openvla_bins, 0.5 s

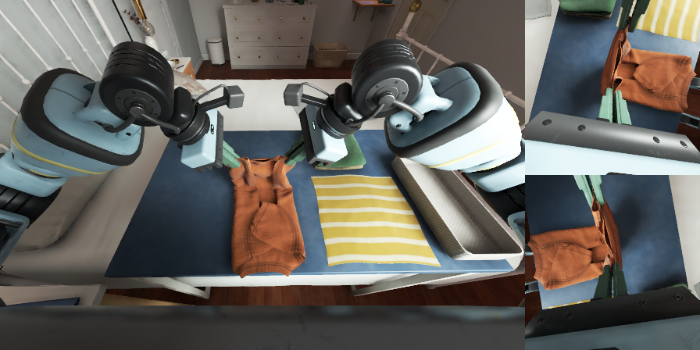R 63 -38 392, -43 40 81, -5 -91 42, 5. L -63 -31 387, 39 36 84, 7 90 -42, 4. Base. Head 0 52. Camera 1231, 0 -62 -78

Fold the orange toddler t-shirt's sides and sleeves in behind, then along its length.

126 110 142 128 128 128 13 126 110 142 128 128 128 11 106 127 128 128 128
